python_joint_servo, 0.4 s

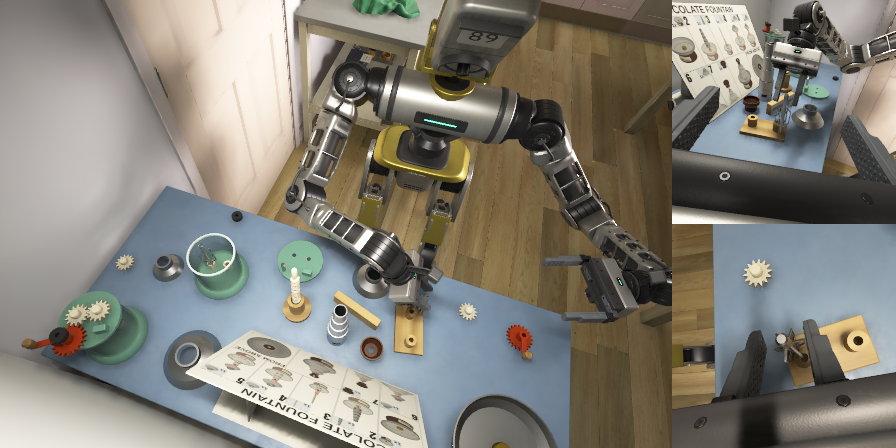R joints 51 12 -48 94 -110 85 -31, 439 68 121, -2 62 -78, 100 4 0, 35. L joints 5 43 25 98 -53 90 -67, 393 307 235, 27 -96 -7, -96 -26 -8, 110. Torso joints 383. Base. Camera 791 -78 926, -51 -11 -85, -27 96 4
right.servo_j([0.891, 0.210, -0.835, 1.639, -1.921, 1.491, -0.547])
right.gripper.move(0.035)
left.servo_j([0.083, 0.757, 0.440, 1.718, -0.928, 1.570, -1.163])
left.gripper.move(0.110)
torso.move(0.383)
base.move(0.000, 0.000, 0.000)

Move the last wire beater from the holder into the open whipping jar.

right.servo_j([0.890, 0.210, -0.835, 1.639, -1.921, 1.490, -0.547])
right.gripper.move(0.001)
